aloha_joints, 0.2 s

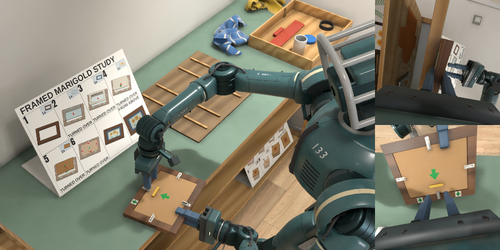R joints 79 23 -86 75 -100 87 -109, 539 -105 867, 0 0 -100, 33 94 0, 32. L joints 39 23 -100 98 -60 -67 19, 444 -28 809, 92 -38 -1, 1 0 100, 16. Torso joints 370. Base. Camera 424 964 2073, 1 -74 -67, -100 -5 4
[0.681, 0.402, -1.738, 1.718, -1.049, -1.168, 0.324, 0.15, 1.380, 0.395, -1.493, 1.305, -1.738, 1.525, -1.900, 0.29, 0.370, 0.000, 0.000, 0.000]

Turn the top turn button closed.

[0.683, 0.404, -1.738, 1.722, -1.046, -1.164, 0.325, 0.00, 1.414, 0.432, -1.475, 1.478, -1.711, 1.584, -1.771, 0.37, 0.370, 0.000, 0.000, 0.000]
